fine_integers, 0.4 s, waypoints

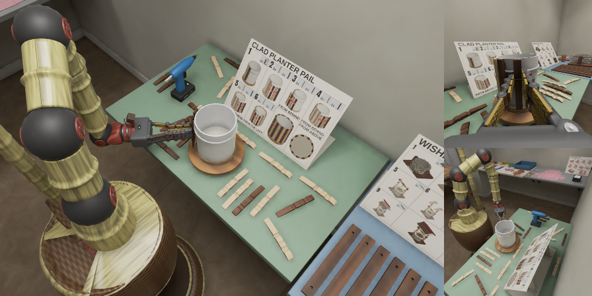R 400 54 152, 74 -67 0, -67 -74 0, 18. Base. Camera 23 -472 1001, 40 38 -83, 69 -72 0
40032,5438,15206,17871,-6983,17939,1833,0,0,0

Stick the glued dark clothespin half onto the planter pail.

40190,5270,15214,17813,-6902,17989,1497,3,0,0
